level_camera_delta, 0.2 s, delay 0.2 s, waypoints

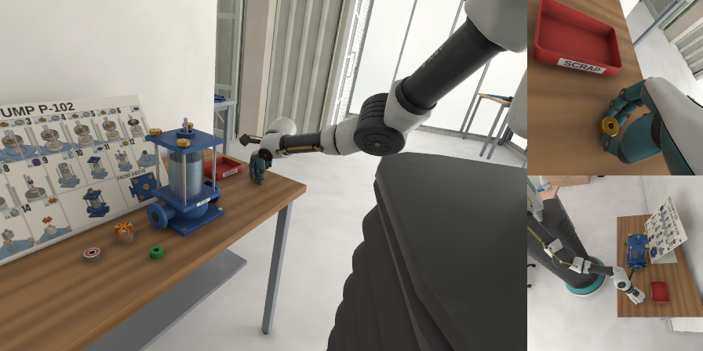R 21 421 889, -1 100 0, -36 0 93, 19, tips 15 29 124, 25 65 125, 6 62 125, -10 42 56, -22 42 51. Base. Camera 435, 4 42 91, 99 -10 0

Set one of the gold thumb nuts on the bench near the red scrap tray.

R500500501500499500486t500504499i500497499m500498500r500500500l500500500 B500500500
